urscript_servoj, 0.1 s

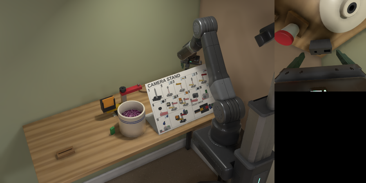R joints 6 52 80 -27 31 -124, 681 -180 93, 31 -27 -91, 66 75 0, 110. Torso joints 515. Base. Camera -786 801 1191, 75 -29 -60, -39 -92 -5
servoj([0.1112, 0.8990, 1.3998, -0.4741, 0.5405, -2.1577])
rq_move(0)
set_torso([0.515])
set_base([0.000, 0.000, 0.0000])

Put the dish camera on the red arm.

servoj([0.1141, 0.9222, 1.3891, -0.4821, 0.5286, -2.1502])
set_base([0.000, 0.000, 0.0001])
